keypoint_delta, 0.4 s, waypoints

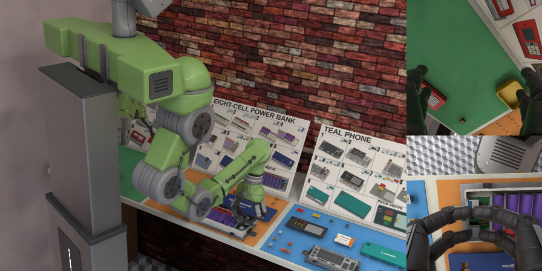R 175 993 1359, -10 99 -13, -86 -2 51, 0, tips 19 -8 130, 18 5 130, -18 13 131, -18 -13 131. L -244 919 1811, 0 100 -1, 96 0 29, 126, tips 18 74 147, 18 -74 147, -18 -74 147, -18 74 147. Base. Camera 1029, 2 45 90, 100 -4 0

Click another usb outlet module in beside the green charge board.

R497518501505500498505501498t500502499i500497498m500496498r500504498 L500500500499500499499500500 B500500500
